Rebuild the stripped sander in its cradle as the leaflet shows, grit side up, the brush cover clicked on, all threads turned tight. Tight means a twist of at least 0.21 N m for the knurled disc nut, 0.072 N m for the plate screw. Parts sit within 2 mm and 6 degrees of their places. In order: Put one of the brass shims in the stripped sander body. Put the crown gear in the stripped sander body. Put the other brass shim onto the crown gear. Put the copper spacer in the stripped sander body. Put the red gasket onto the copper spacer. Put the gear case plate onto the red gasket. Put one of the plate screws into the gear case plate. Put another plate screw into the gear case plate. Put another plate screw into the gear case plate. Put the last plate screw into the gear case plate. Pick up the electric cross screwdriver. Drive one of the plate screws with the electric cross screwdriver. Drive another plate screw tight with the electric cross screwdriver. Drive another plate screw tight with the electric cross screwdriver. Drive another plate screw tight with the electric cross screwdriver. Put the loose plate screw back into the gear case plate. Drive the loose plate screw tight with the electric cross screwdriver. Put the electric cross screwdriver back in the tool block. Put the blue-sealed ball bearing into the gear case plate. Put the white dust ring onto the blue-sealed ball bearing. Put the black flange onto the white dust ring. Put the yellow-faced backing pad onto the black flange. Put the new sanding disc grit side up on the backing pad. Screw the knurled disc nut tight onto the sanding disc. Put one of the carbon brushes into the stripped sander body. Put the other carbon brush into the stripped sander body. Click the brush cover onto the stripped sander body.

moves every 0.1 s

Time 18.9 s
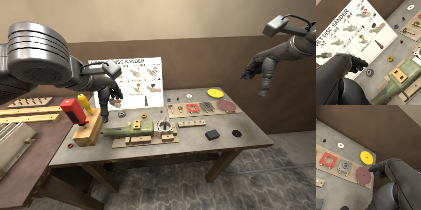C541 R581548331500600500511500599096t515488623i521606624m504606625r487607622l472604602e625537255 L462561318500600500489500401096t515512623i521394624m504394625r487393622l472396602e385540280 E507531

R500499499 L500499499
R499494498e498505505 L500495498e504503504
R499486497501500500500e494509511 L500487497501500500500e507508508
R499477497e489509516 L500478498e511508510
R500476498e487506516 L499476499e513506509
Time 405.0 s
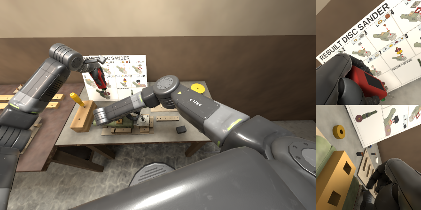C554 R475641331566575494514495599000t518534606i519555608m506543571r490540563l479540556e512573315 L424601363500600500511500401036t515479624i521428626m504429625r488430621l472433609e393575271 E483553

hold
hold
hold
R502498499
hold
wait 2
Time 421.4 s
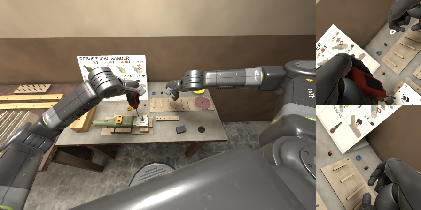C554 R521620351500600500454500589006t517531606i518563608m506543574r490540566l478539559e607554310 L474603332501600500475500403036t511480624i520429626m504428626r488428621l472433609e402585274 E483553

L499495499
L499493499501498500500t506463487
L499493499
hold
hold
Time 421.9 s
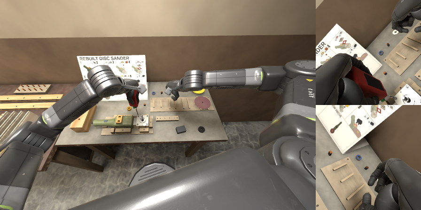C554 R521620351500600500454500589006t517531606i518563608m506543574r490540566l478539559e607554310 L473601332501600500477501403036t514480624i520429626m504429625r488430621l472433609e402584275 E483553

L500498498
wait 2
L499494499
L499489499
L495478498500502500500
L489472498500505500500
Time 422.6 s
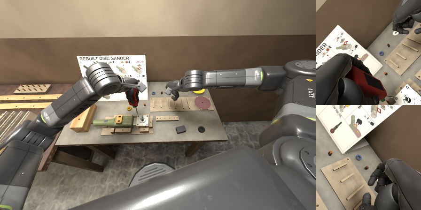C554 R521620351500600500454500589006t517531606i518563608m506543574r490540566l478539559e607554310 L473598332501600500477500403036t514480624i520429626m504429625r488430621l472433609e402583276 E483553

L473476497500512500500
L458487495500519500500
L448496494500523500500
L447500494500524500500
L448502495500524500500
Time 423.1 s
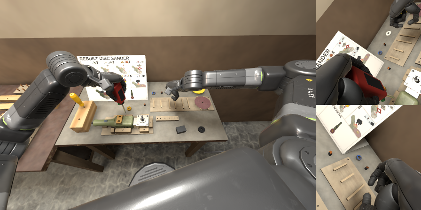C554 R521620351500600500454500589006t517531606i518563608m506543574r490540566l478539559e607554310 L458592330500600500453500412036t515480624i520429626m504429625r488430620l472433609e388579265 E483553

L447501496500525500500
L448501496500525500500
L448500495500525500500
L448500495501524500500
L448500495501524500500
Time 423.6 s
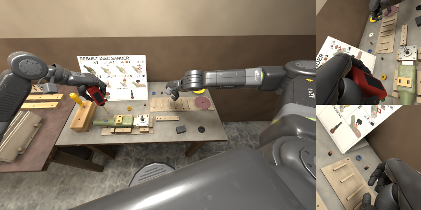C554 R521620351500600500454500589006t517531606i518563608m506543574r490540566l478539559e607554310 L431594329501600500420500440036t515480624i520429626m504429625r488430620l472433609e379577253 E483553

L448501495500525501500
L448500495500525501500
L448500495500525501500
L448499495501525501500t504463487i500520494
L449500495500525501500
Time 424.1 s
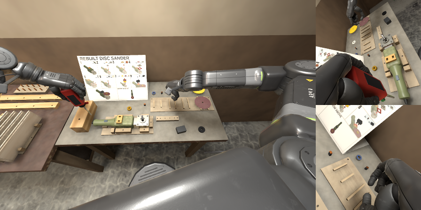C554 R521620351500600500454500589006t517531606i518563608m506543574r490540566l478539559e608554310 L406595327501600500403501476036t515480624i520428626m504429625r488430620l472433609e378573253 E483553

L451501495500524501500e502480514
L460505496500520501500e501480512
L471508497500514501500e501485509
L486507498500508501500
L495503498
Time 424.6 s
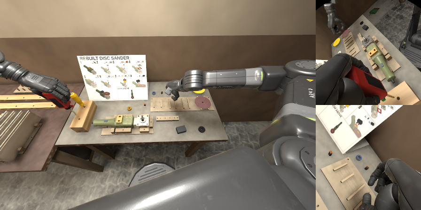C554 R521620350500600500454500589006t517531606i518563608m506543574r490540566l478539559e608554310 L389598325501600500400501504036t516479624i520428626m504429625r488431620l472433609e378566257 E483553

hold
hold
hold
L499501496
L499504493
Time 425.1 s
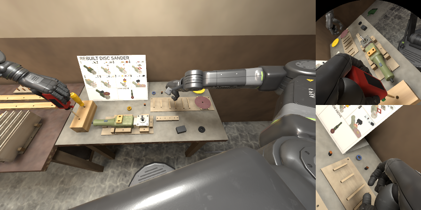C554 R521620351500600500454500589006t517531606i518563608m506543574r490540566l478539559e608554310 L389599325500600500400500505036t516479624i520428626m504429625r488431620l472433609e378566257 E483553

L499508494t501463487r500506499
L500510497
L500515499
L501521499
L501526499
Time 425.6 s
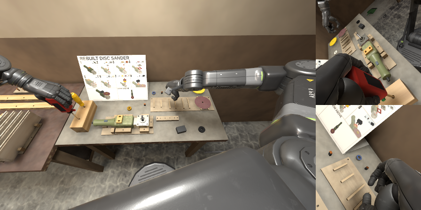C554 R521620351500600500454500589006t517531606i518563608m506543574r490540566l478539559e608554310 L388604324500600500400500505036t516479624i520428626m504429625r488431621l472433609e378570255 E483553

L500526499
L500521499
L501517499
L501511499
L501507499
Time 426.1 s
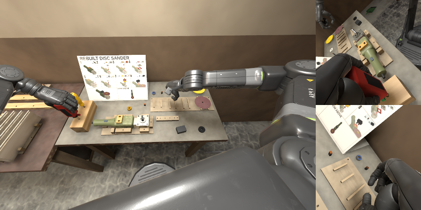C554 R521620351500600500454500589006t517531606i518563608m506543574r490540566l478539559e608554310 L388616324500600500400500505036t516479624i520428626m504429625r488431621l472433609e379574255 E483553

L500502499
hold
Lt500464487i501521494r500507498
hold
hold
